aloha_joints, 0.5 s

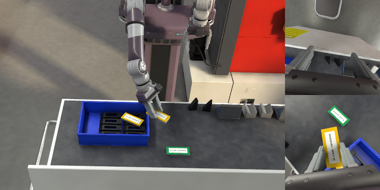R joints -3 63 4 59 36 42 103, 664 -68 1057, 28 41 -87, 83 -56 0, 39. L joints -13 3 6 130 0 42 13, 327 126 1182, 0 0 -100, 0 100 0, 94. Torso joints 852. Camera 1826 -180 2198, -74 3 -67, 1 100 4
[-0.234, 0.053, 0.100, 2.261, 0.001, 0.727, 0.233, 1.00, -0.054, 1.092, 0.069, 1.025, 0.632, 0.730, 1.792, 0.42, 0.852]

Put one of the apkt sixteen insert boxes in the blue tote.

[-0.234, 0.053, 0.100, 2.261, 0.000, 0.727, 0.234, 1.00, 0.141, 1.122, 0.085, 1.001, 0.660, 0.743, 1.713, 0.36, 0.852]
